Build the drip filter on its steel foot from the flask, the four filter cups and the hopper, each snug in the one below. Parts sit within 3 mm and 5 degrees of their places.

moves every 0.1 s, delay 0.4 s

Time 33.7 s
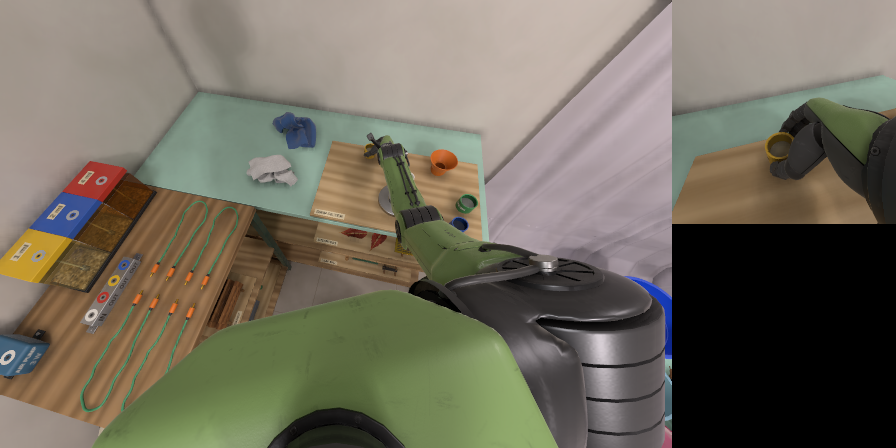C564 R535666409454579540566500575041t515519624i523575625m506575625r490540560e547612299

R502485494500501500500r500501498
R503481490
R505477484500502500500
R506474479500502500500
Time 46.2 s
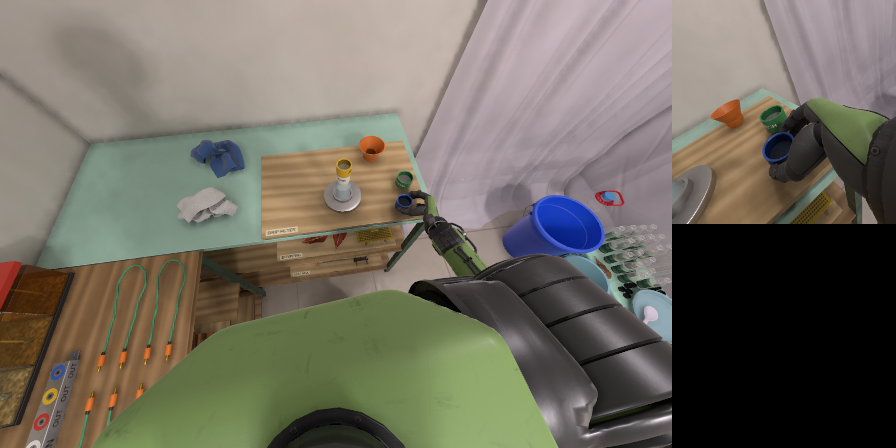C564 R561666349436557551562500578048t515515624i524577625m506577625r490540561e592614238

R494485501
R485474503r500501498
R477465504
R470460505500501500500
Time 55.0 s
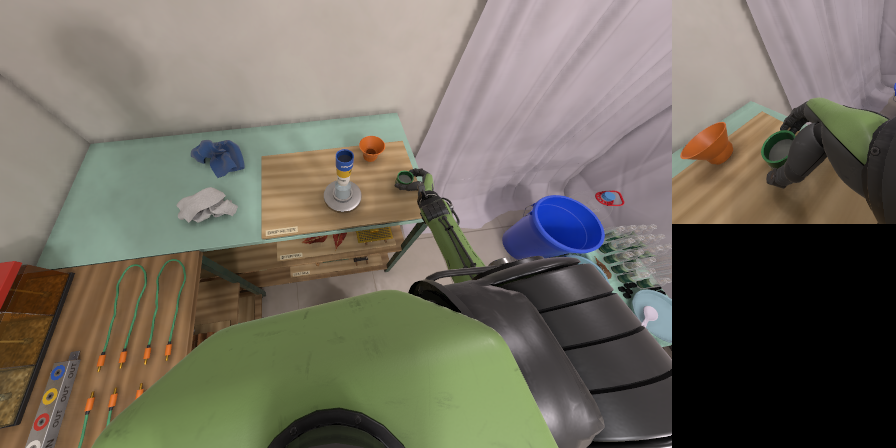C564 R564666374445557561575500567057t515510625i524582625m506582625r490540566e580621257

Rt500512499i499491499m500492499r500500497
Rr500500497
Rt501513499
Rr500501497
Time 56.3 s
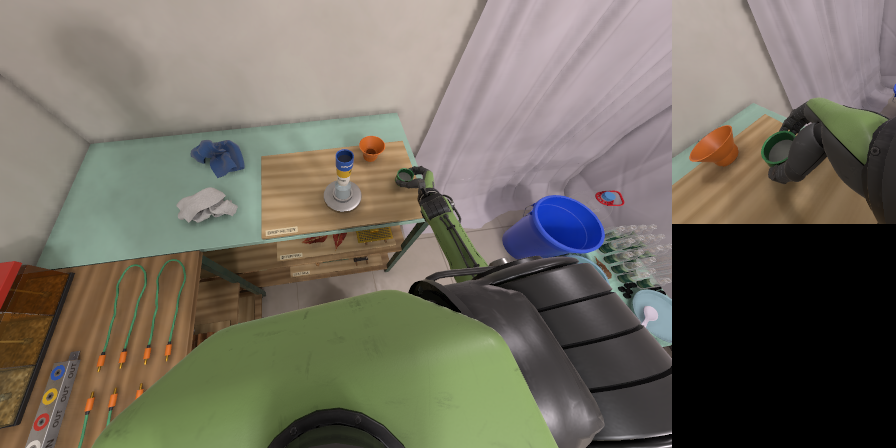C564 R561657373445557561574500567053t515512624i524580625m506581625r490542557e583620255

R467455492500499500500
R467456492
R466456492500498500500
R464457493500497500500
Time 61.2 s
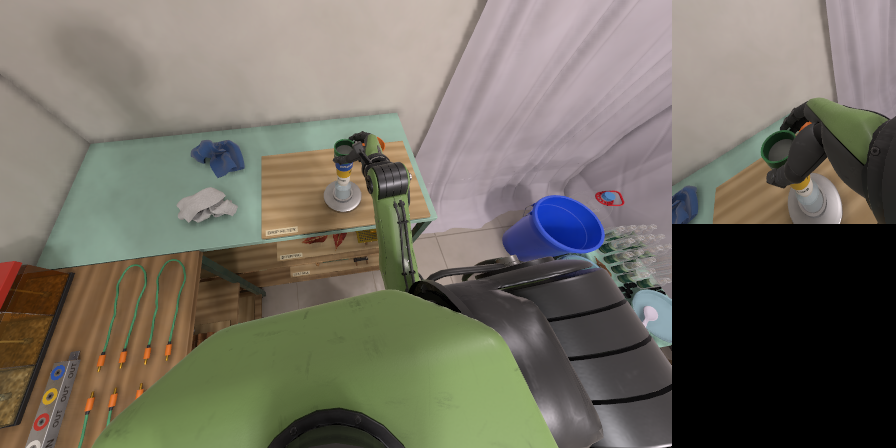C564 R507615360433559546557500582068t515505624i524588625m507588625r490542560e541630258

hold
hold
R506499496500501500500
R514500492500503500500t500497500i499504500m500504500
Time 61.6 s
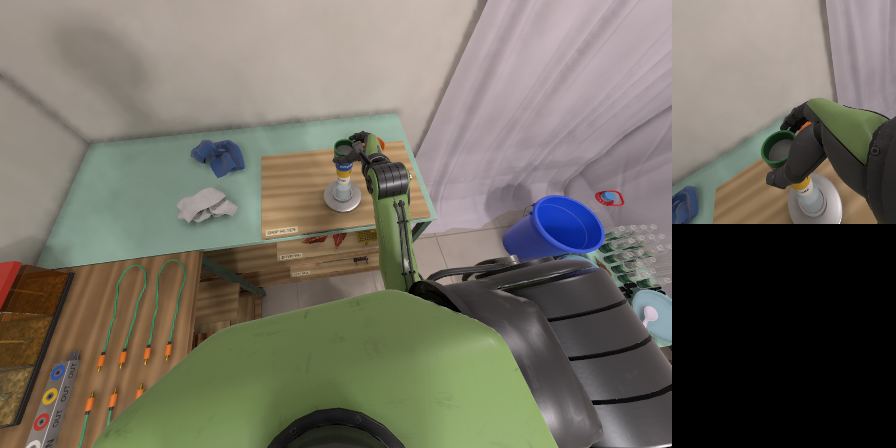C564 R507615360433559546557500582069t515505624i524588625m507588625r490540566e541630258

R525507489501504500500t500492500i499509500m500509500
R534515489501506501500
R539524498501507502500
R540529509502506502500
R537532521502505502500
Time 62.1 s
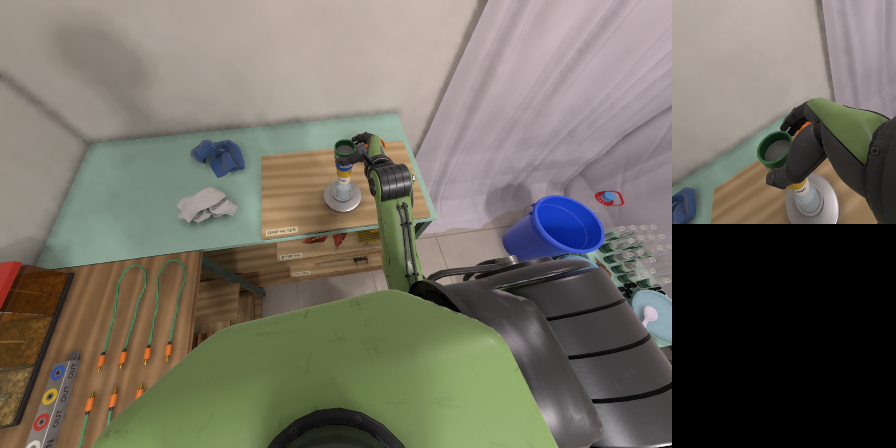C564 R511615358435558548559500581072t515503624i524590625m507590625r490540566e548631255

R533532530502505503500
R528532535502505503500
R525531538502504502500
R521531538502504501500
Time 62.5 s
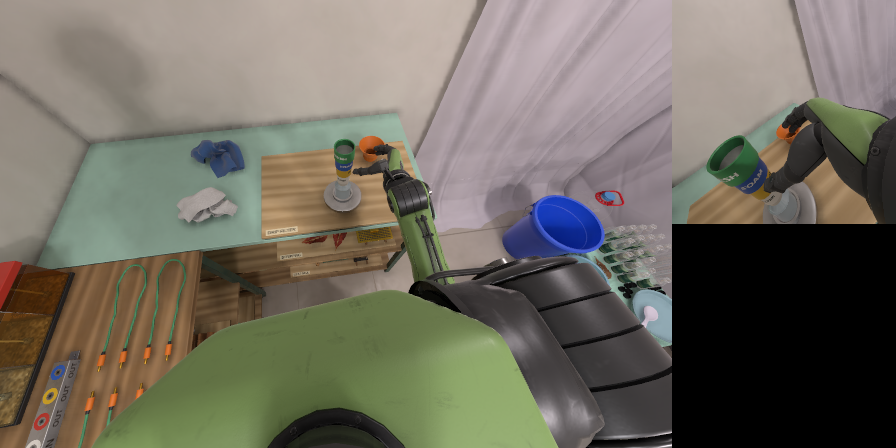C564 R527626359438556555566500575085t515497624i523597625m507597625r490540566e568627250

R518530538501503501500
R514529536501503501500
R512528534501503500500
R509526530
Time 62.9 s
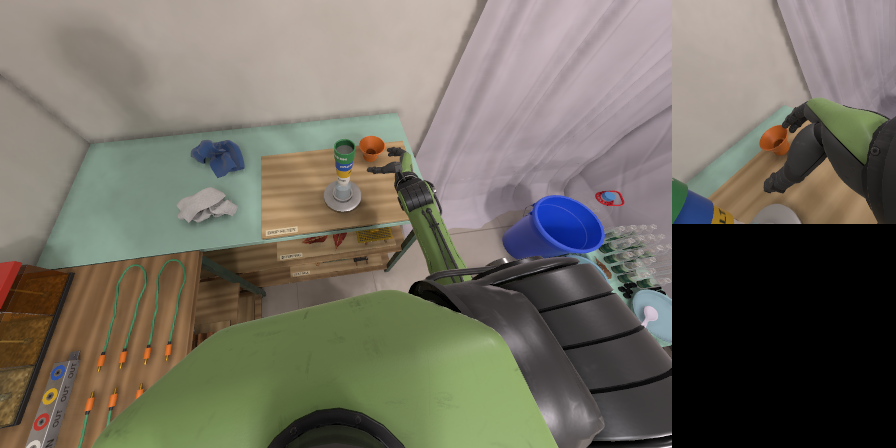C564 R539640374439551561571500571085t515497624i523597625m507597625r490540566e570625258

R505522526500502500500
R501518521
R499513517
R498509511
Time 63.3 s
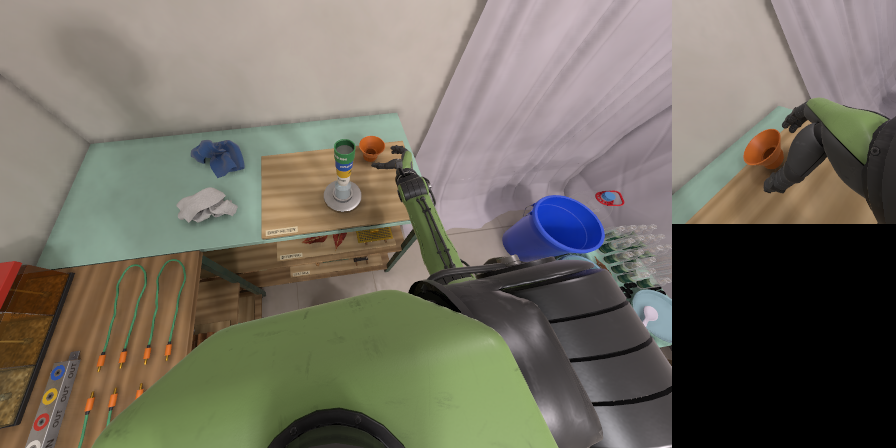C564 R544653389441550564573500568085t515497624i523597625m507597625r490540566e565624270

R498505507
hold
hold
hold
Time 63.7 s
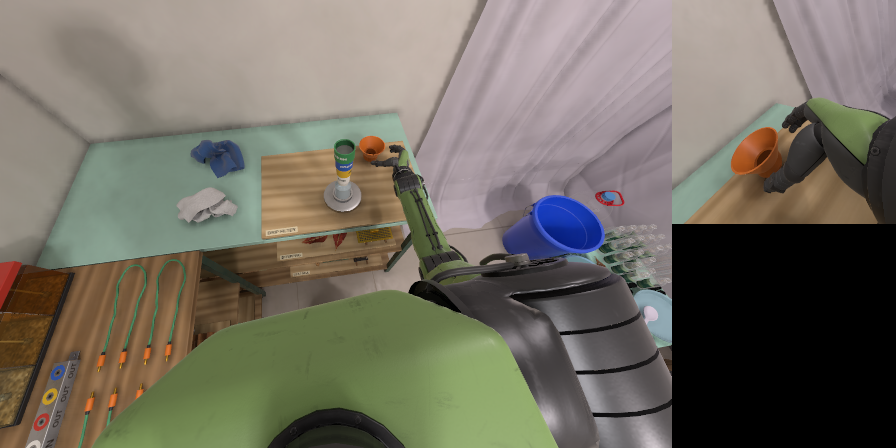C564 R544660397442550564574500567085t515497624i523597625m507597625r490540566e559623278

hold
R495503506
R489507512500499500500
R484510517
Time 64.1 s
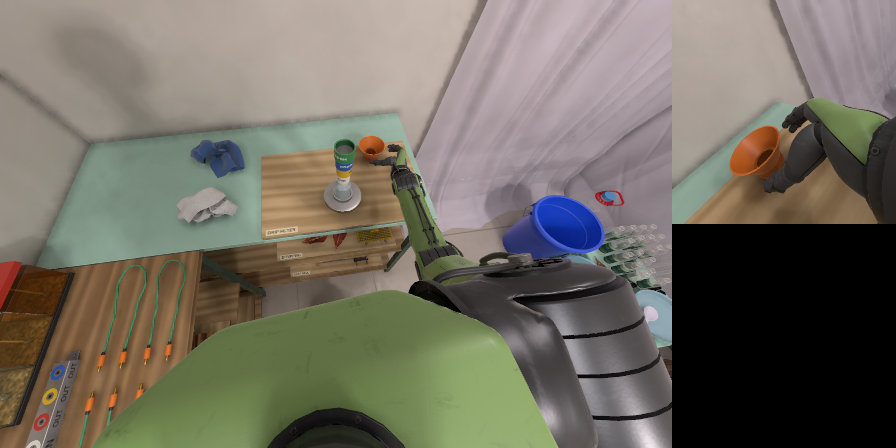C564 R544661398442550564574500567085t515497624i523597625m507597625r490540566e559622279

R482512519500499500500
R486509516500499499500
R491506510
R497502504
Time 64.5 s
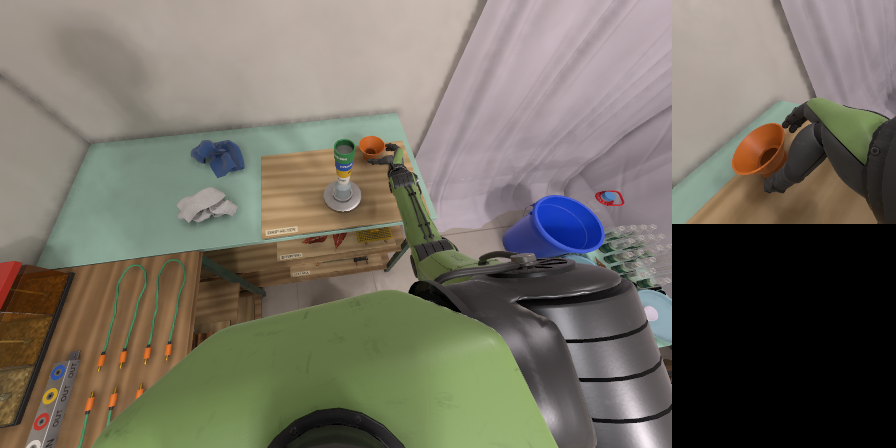C564 R540664403441550564573500568085t515497624i523597625m507597625r490540566e554620285

R499500501500500500500
hold
Rt500509500i500490500m500491500
Rt500513500i500487500m500488500
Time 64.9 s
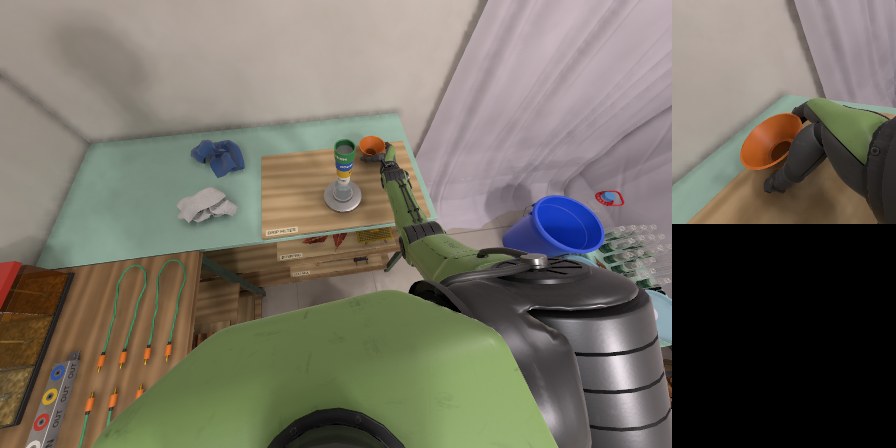C564 R535667407440550563573500569085t515497624i523597625m507597625r490540566e549617292

Rt500513500i500487500m500488500
Rt500512500m500488500
Rt500503500i500498500m499500500
Rt501507500i500495500m500501499r500500497
Rt501511500i500493500m500500499
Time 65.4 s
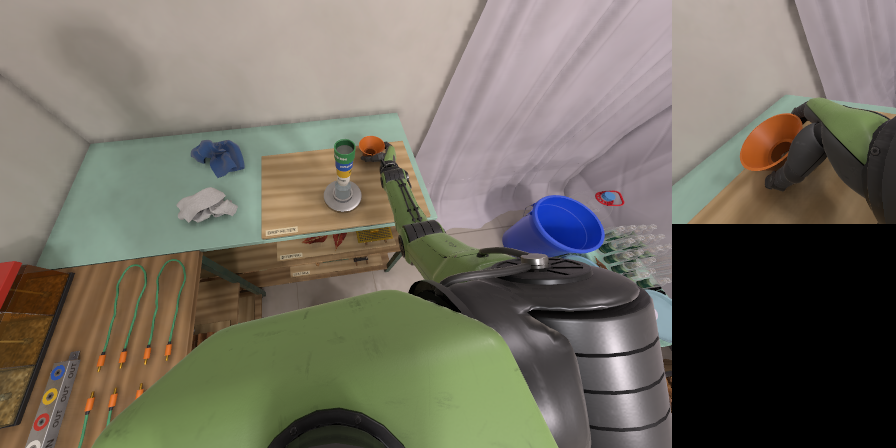C564 R535666408440550563573500569067t515505624i523587625m507588625r490540566e549617292

Rr500500497
Rt502513500i499489500m500494500r500500497
Ri499488500
Rt502513499r500500497
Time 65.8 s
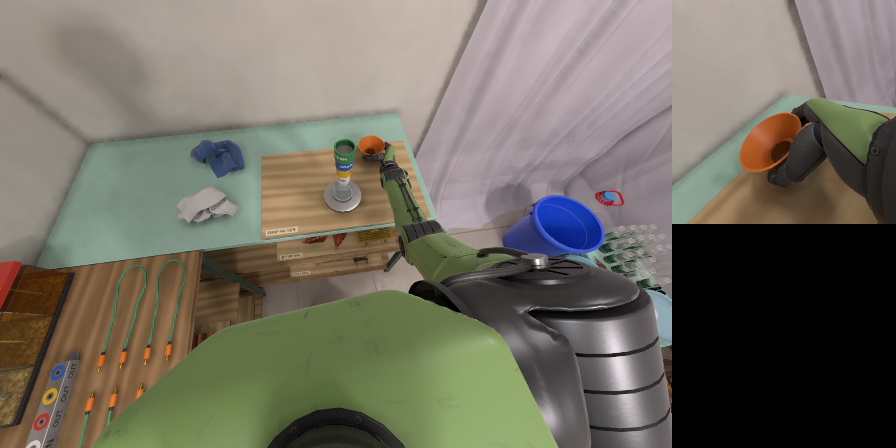C564 R535666408440550563573500569062t515508624i524586625m506584625r490541564e549617292

Rr500501497
hold
R499498499r500501497
R499496499
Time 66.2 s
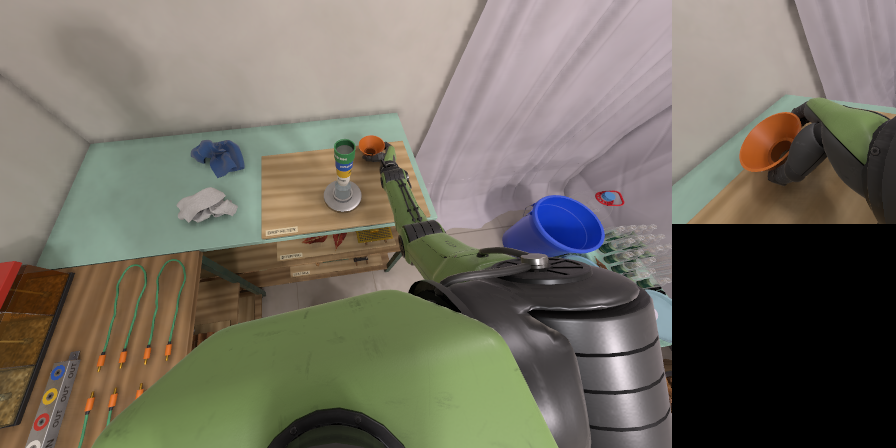C564 R535666408440550563573500569059t515509625i524585625m507582625r490541561e549617292

R499491498
R498484497r500501499
R497477494
R495471491500500500500
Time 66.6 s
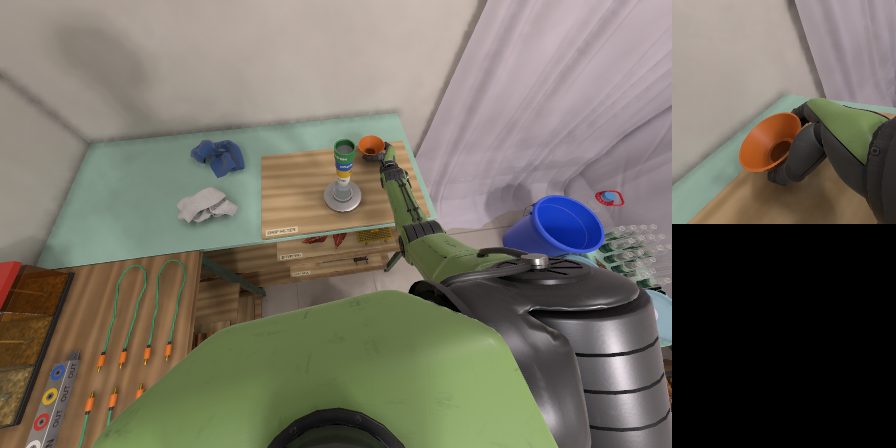C564 R535666407440550563572500569059t515509624i524585625m507582625r490542557e550617292

R493468487500499500500
R491465485
R490461483
R488458482
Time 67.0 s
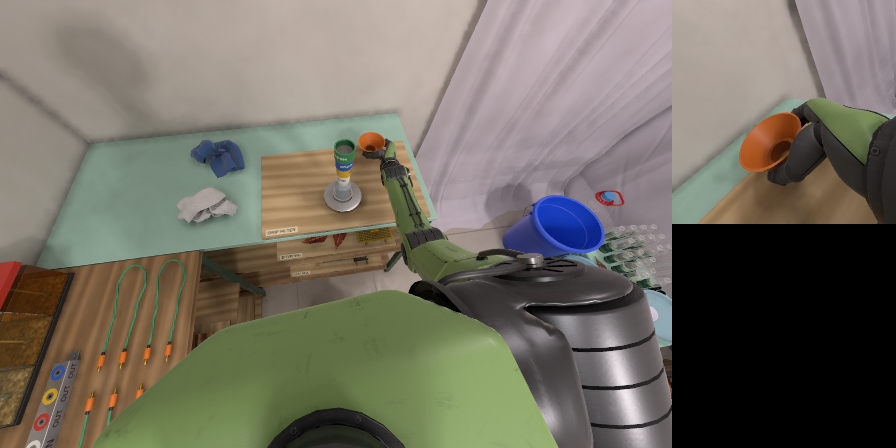C564 R534658406440550563572500569059t515509624i524585625m507582625r490543556e552620286

R487456480500499501500
R486453479
R486452478
R485451478
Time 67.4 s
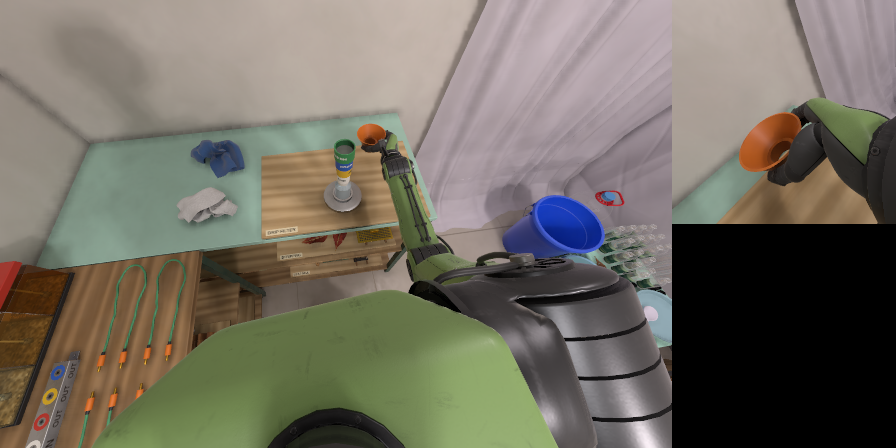C564 R531643399440550562572500570059t515509624i524585625m507582625r490543556e555624278

R485452477500499500500
R484453476500498501500
R482456473500498501500
R479461469500496501500
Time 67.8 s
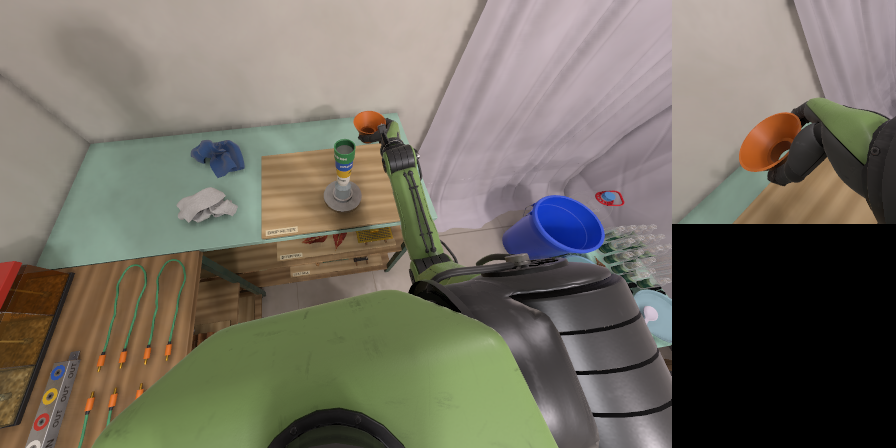C564 R526622390439550561571501570059t515509624i524585625m507582625r490543556e555625275

R477471465500495501500
R475485463500493501500
R477498466500493500500
R481507472500494500500
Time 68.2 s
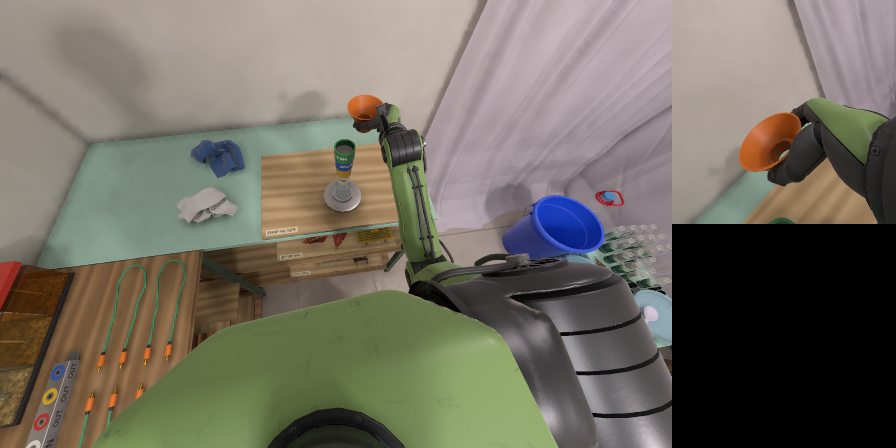C564 R519603378437550560570502572059t515509624i524585625m507582625r490543556e551625276

R487512481500496500500
R492512490
R496508496500499500500
R498504499
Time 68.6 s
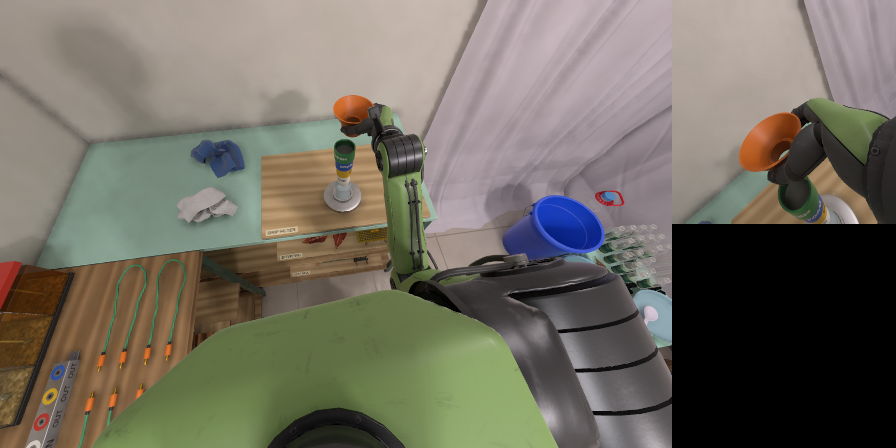C564 R511598363432549554563502578059t515509624i524585625m507582625r490543556e542629267

hold
hold
hold
R500501500
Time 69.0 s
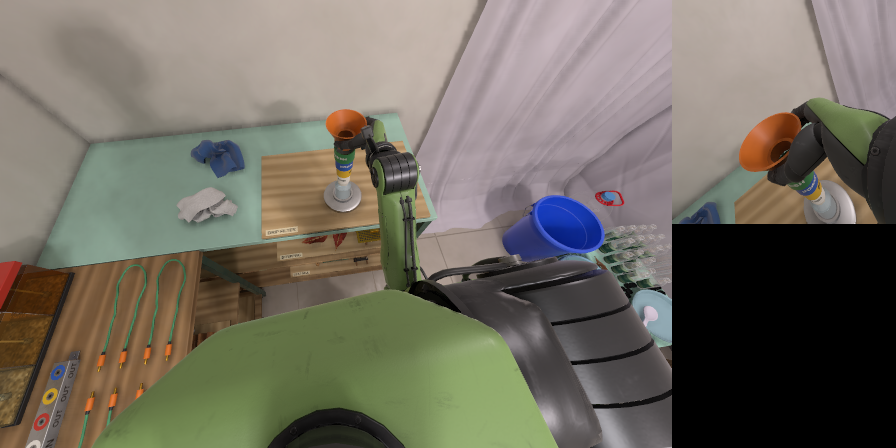C564 R508602359430549552561502580059t515509624i524585625m507582625r490543556e540630262

R500503500
R500505500t503514499
R499506500501500499500
R499506500
R500505500500500500500
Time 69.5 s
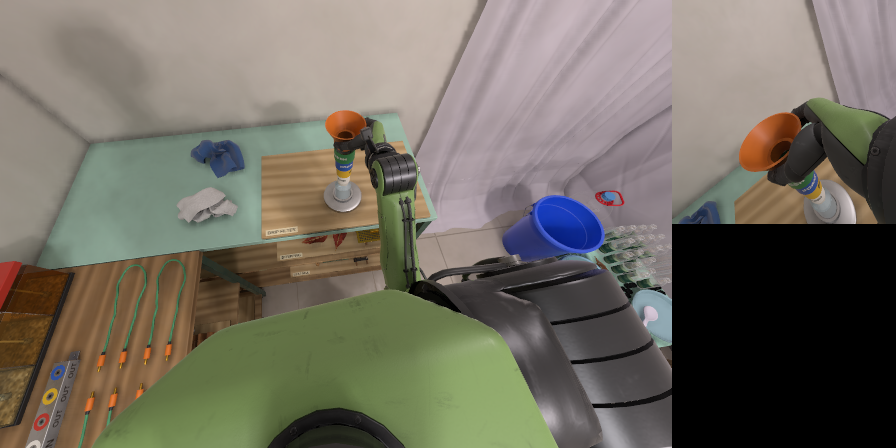C564 R508603359430549552561502580059t515509624i524585625m507582625r490543556e540630261

R500503500
R500502500
hold
Rt500513499
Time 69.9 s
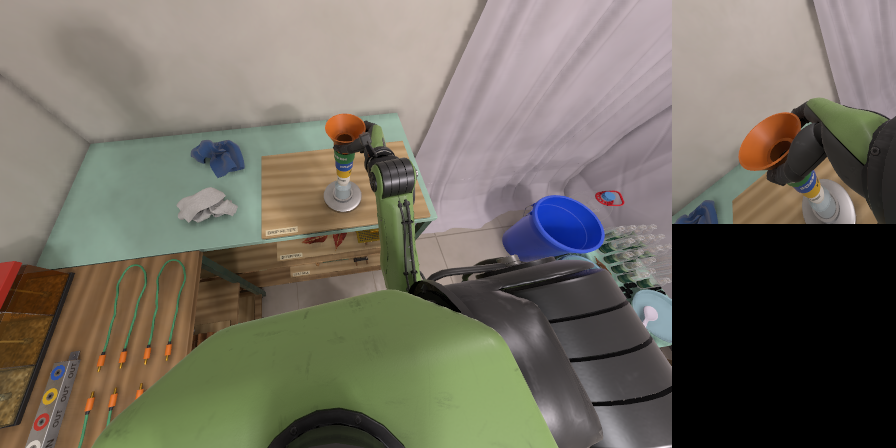C564 R507605359430549552560501580059t516509624i524585625m507581625r490543556e541630259

hold
Rt500507500i499495500m500498500
Rt501500500i500501500m500500501
Rt500498500i500502500m500502500
Rt500497500i500503500m500503500
Rt500496500i500504500m500504499
Rt500493500i500508500m500509500r500499502
Rt499489500i500510500m500513500r500499505
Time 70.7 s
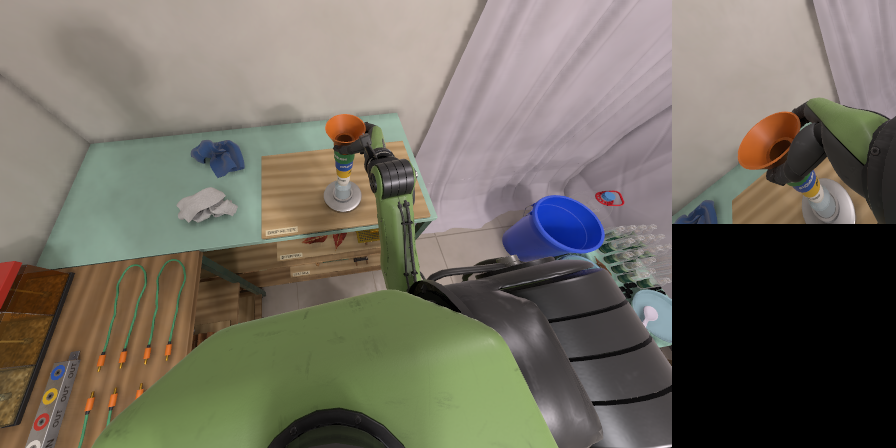C564 R507606359430549552560501580062t517508624i523587625m507583625r490543556e541630259

Ri500507500r500497506
Rr500498506
Rt499499500m499502500r500499505
hold
hold
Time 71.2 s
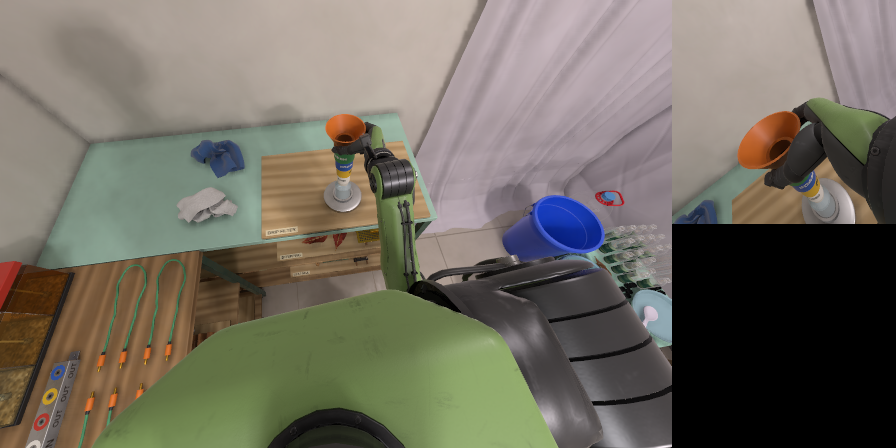C564 R507606359430549552560501580081t516499625i524596626m507594625r490542559e541630259

R505499496500501500500r500500501
R510496492500502499500t500504500i500496500m500496500
R515488488500502497500t500512500i500488500m500488500
R517480486499502495500m500488500
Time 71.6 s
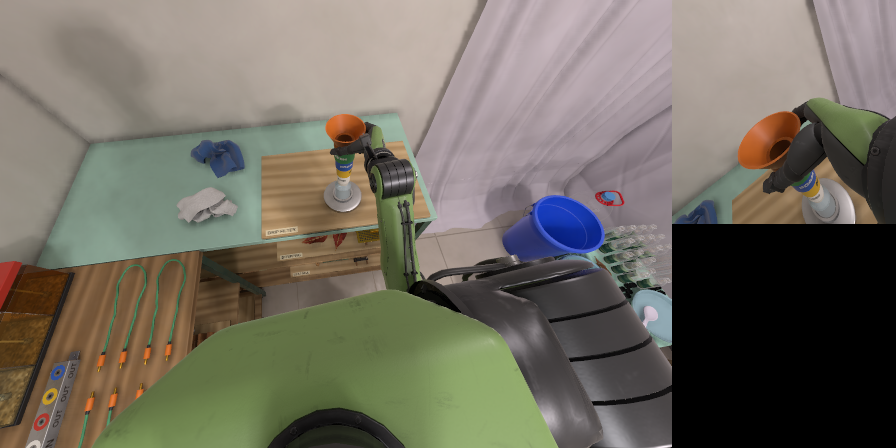C564 R507606359430549552560501580087t515496624i524598625m506598625r490540565e541630259

R512476490498499491500t500511500i500489500m500488500
R505476495498497487500t500501500i500499500m500499500
R499479500497494484500t500506500i500497500m500497500r500500499
R495483503497492484500t500511499i500495500m500495499r500500497
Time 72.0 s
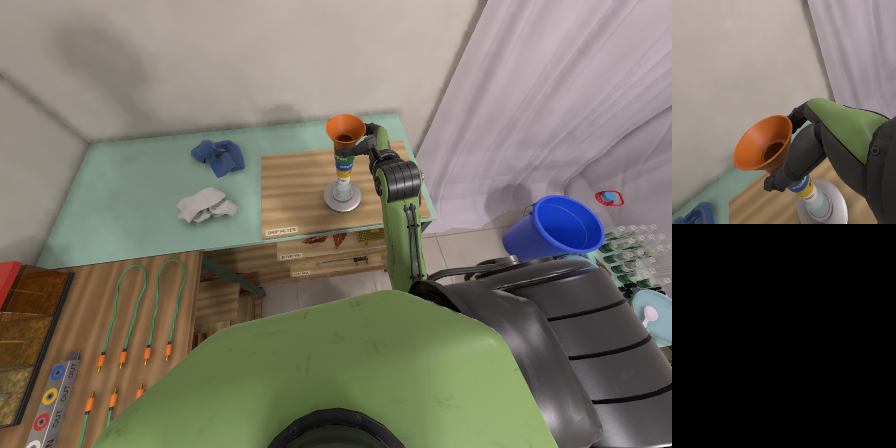C564 R512602356433551553562500578072t515503625i524590626m506590625r490540566e547630260

R492486505498491485500t500501500i500497500m500497500r500500501
R491489507499490486500t500501500m500498500r500500501
R488493509500489486500i500499500r500500502
R486496510500489487500i500499500
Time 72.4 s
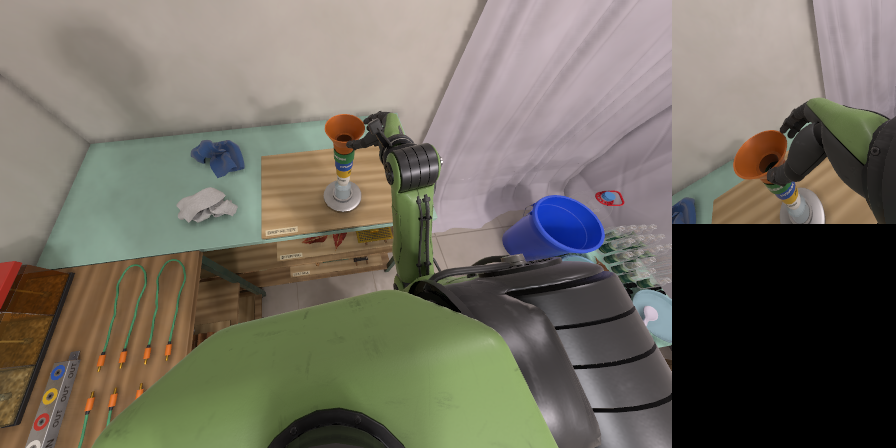C564 R515593353441565548556491582059t515510625i523584626m506584625r490540565e544626274

R484502512500490490500
R484507512500491493500
R488509508501494496500
R494509504
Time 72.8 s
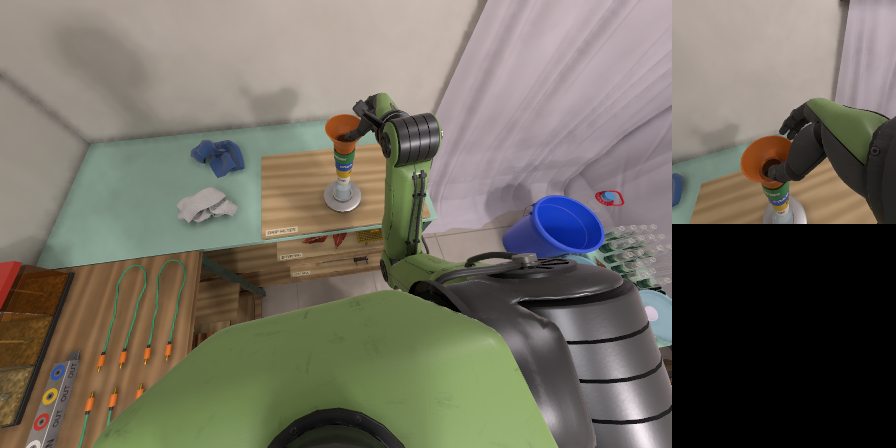C564 R511590356450577539540481590053t515513625i523581626m506581625r490540566e536622283

hold
R500502500
hold
hold
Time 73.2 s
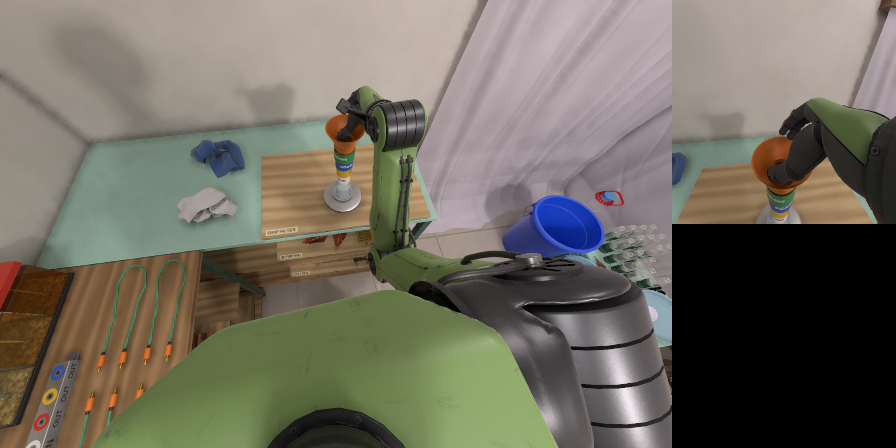C564 R505593360453582534528478593052t515513625i523580626m506581625r490540566e532622283

R499505501
R498511501499500500500
R497512501499499500500
R498511502
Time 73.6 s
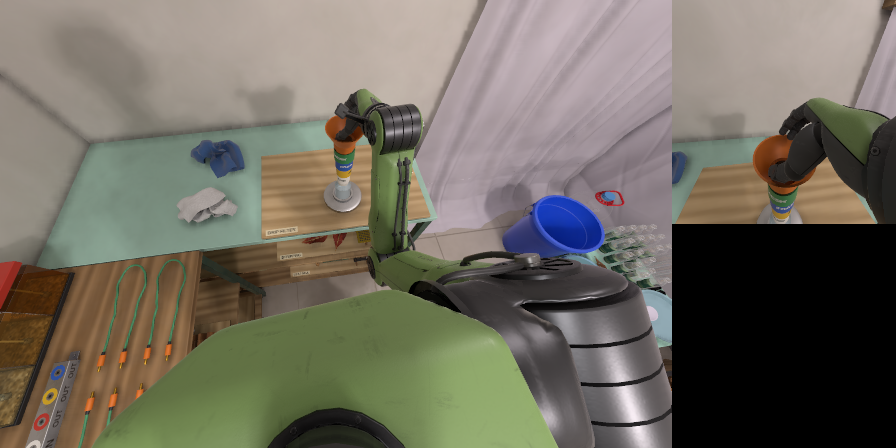C564 R505594360453582534528478593052t515513625i523580626m506581625r490540566e532622282

R498513502t499498500
R498515502t498495500m500503501
R498516502t498492500
R498515502t498490500m499506502
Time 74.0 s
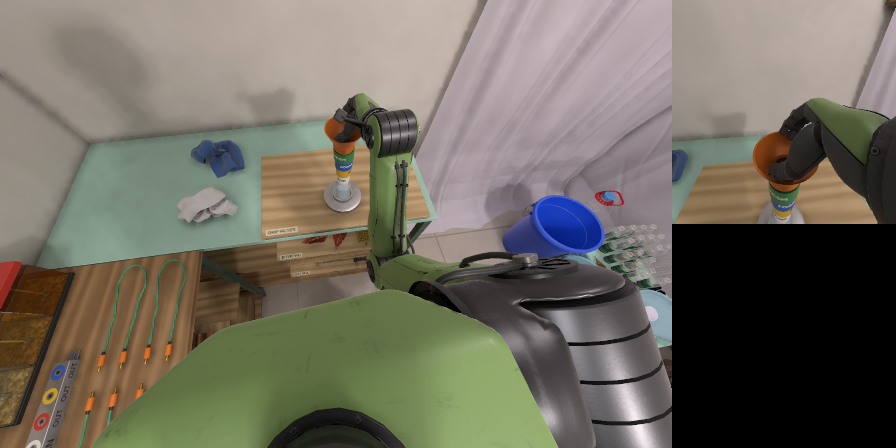C564 R504597361453582534528478593047t516517624i523580626m507578625r490540566e532624280

R498512501t498489500
Rt497487500m498507502
Rt497486500m498507502
Rt497485499m497508502
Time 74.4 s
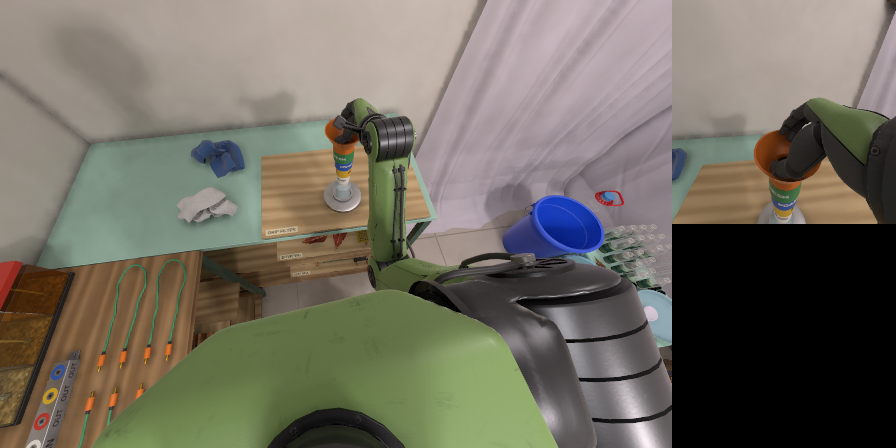C564 R504600362453581534527477593044t516520624i523580626m508577624r490540566e532625278

Rt497484499m497509502
Rt497483499
Rt497481499m497511502
Rt499496500i500495500m498499501
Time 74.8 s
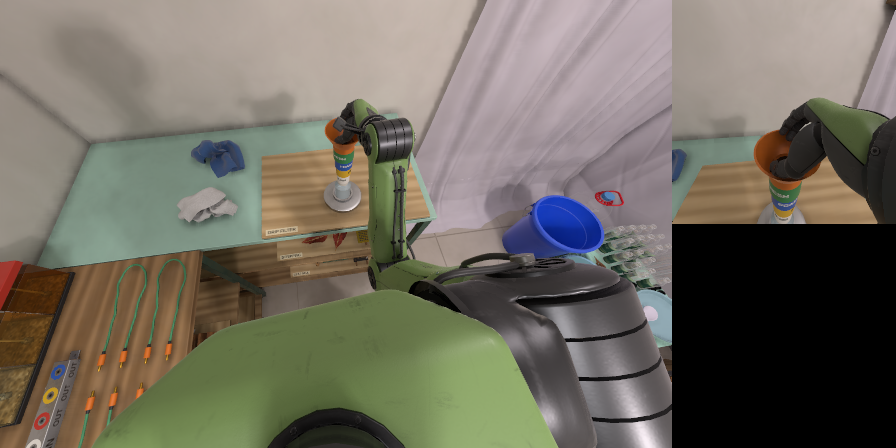C564 R504600362453581535527476593043t515520624i523580626m507576625r490540566e532625278

R499509501t500499501i500495500m499497501
R499507500i500495500m499496501
R500503500t499501500i500494500m499496500
R500498500t500509498i500493499m500496499
R500494499t501525493i499486497m500489496r500500497
R500491499t502527491i499487496m500488495
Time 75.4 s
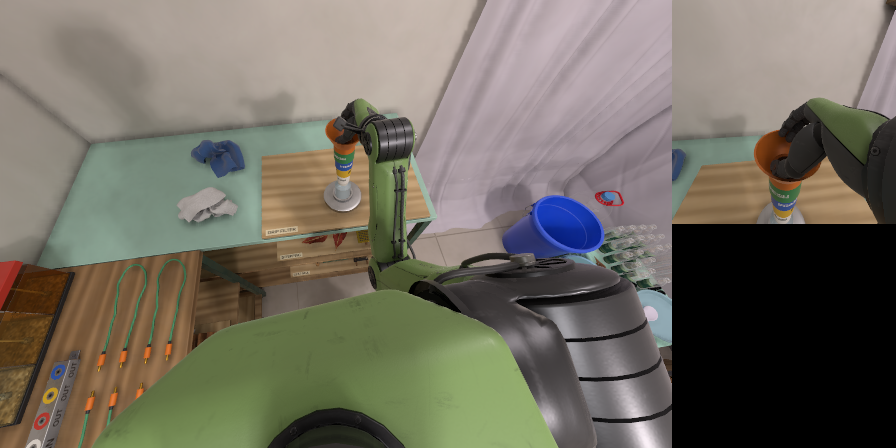C564 R504600362453582534527477593037t516522625i523575626m507571625r490540566e532625278

R500488499t501512496i499495498m499495498r500500498
R500487500500500500500t499487504i501508502m500509503r500500501
R500485501t498473507i501514503m500515504r500500503
R501483501t499479505i501509502m500510503
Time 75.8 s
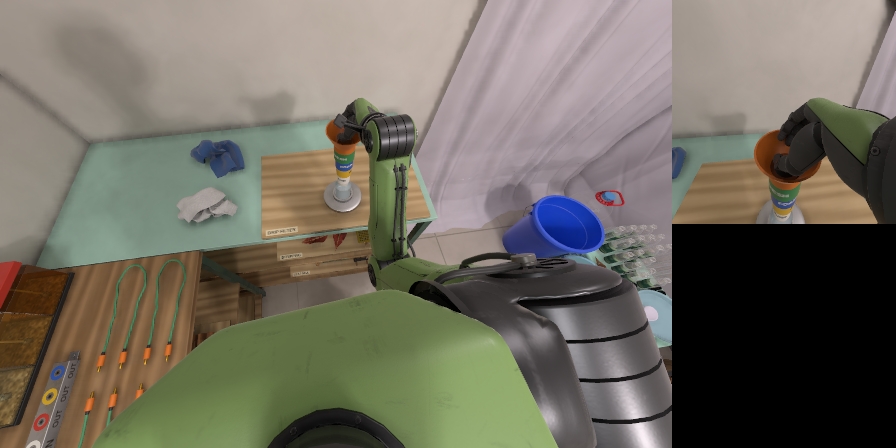C564 R504599361453582533528478594005t516542619i523562623m506561622r490540564e532624279

R504480502499503502500t499480502i500512501m500513501
R507479504499505504500t500482500i500515500m500515500
R509482505498508507500t500486500i500513500
R511486506497511511500m500507500
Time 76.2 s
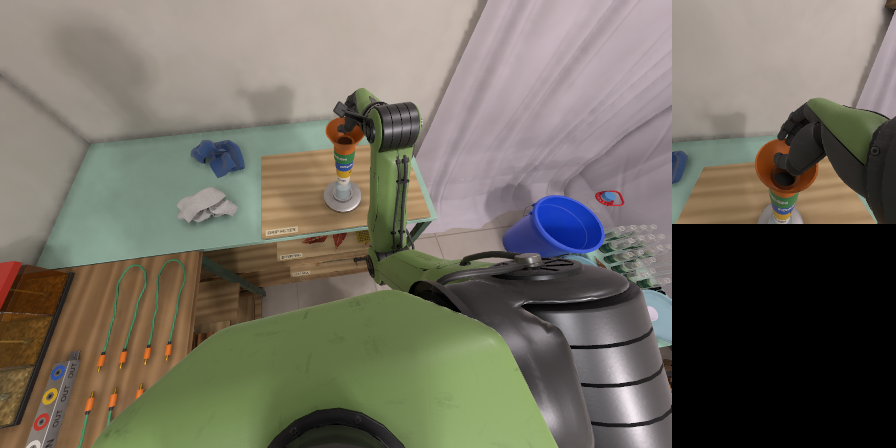C564 R505592361453582533528478594033t515524624i523572625m506572625r490540566e531621284

R513489506498513512500
R515490506499513512500
R517490507499514512500
R520491508499514512500
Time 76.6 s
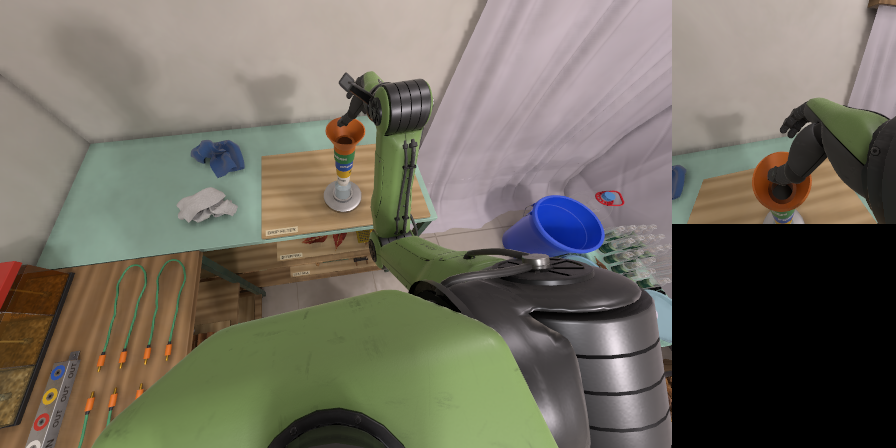C564 R508584363449578536541485590064t515508624i524586625m506586625r490540566e534617292

R524492509500514510500
R526493509501514507500
R527494509501512504500
R525495509500510502500
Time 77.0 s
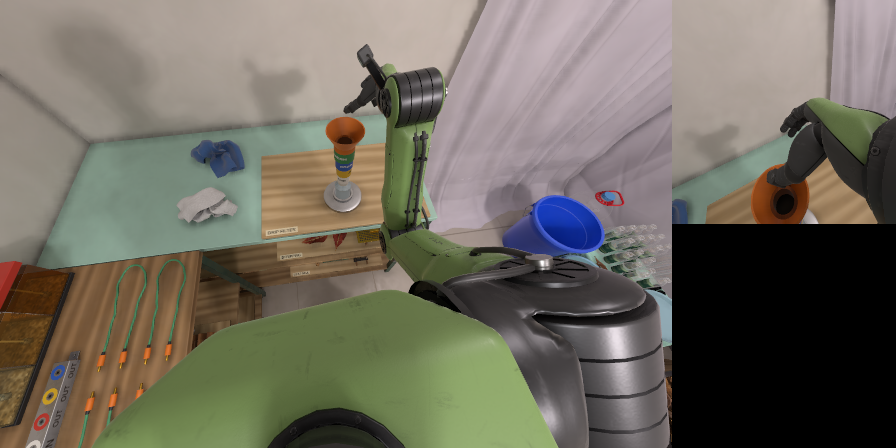C564 R515580367444569546560495580065t515507624i524586625m506587625r490540566e540615295

R518497508500507501500
R511498506500504500500
R505498502
R502499500
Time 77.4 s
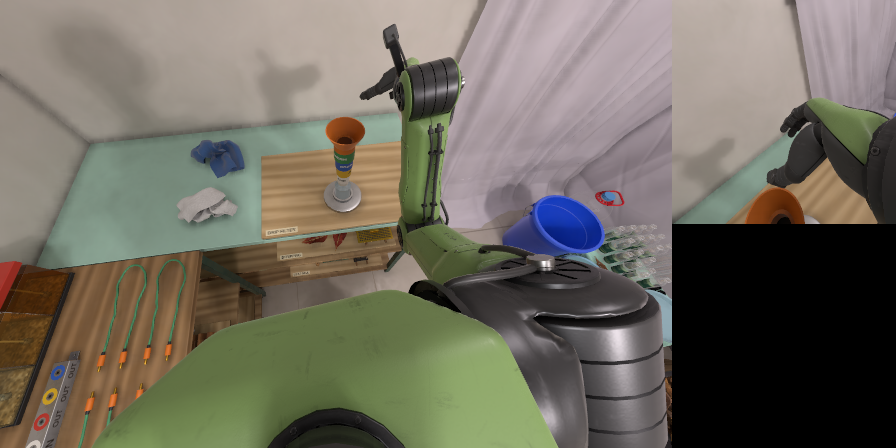C564 R526577371448564556573500568065t515507624i524586625m506587625r490540566e550613298

hold
hold
hold
hold
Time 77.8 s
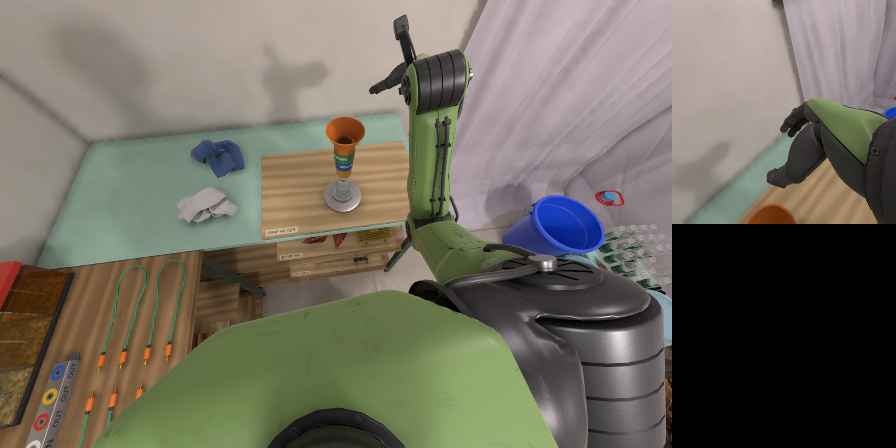C564 R529576373450564558576500565065t515507624i524586625m506587625r490540566e553611299

hold
hold
hold
hold
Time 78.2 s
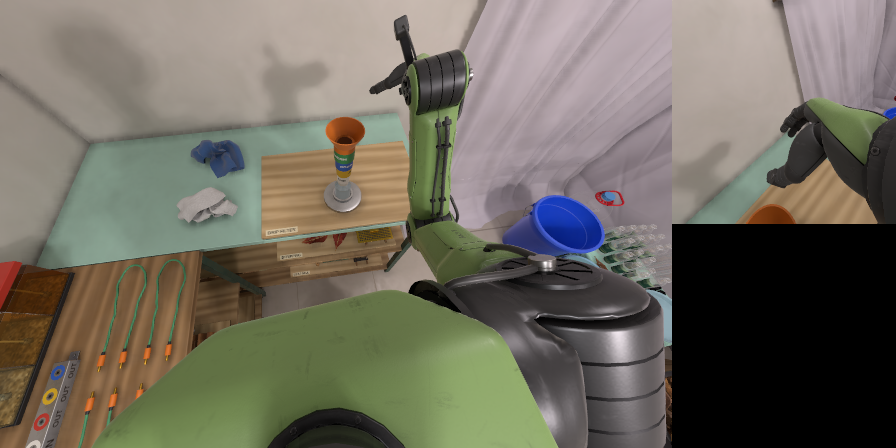C564 R529576373450564558576500565065t515507624i524586625m506587625r490540566e553612299

hold
hold
hold
hold
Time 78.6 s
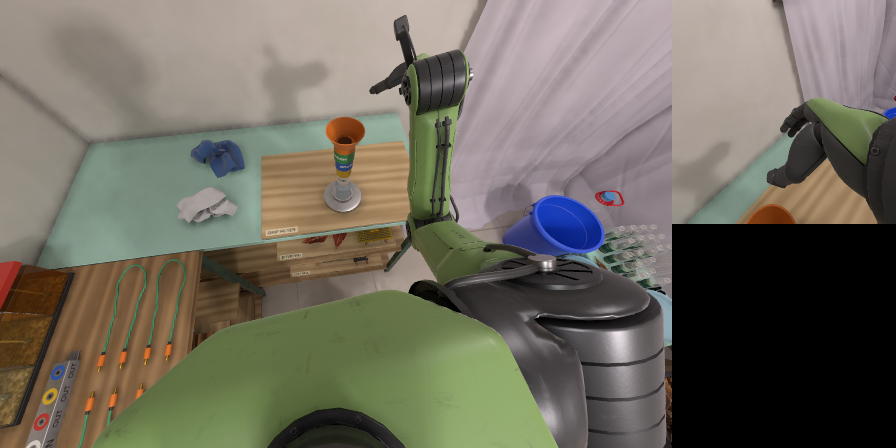C564 R529576373450564558576500565065t515507624i524586625m506587625r490540566e553612299

done
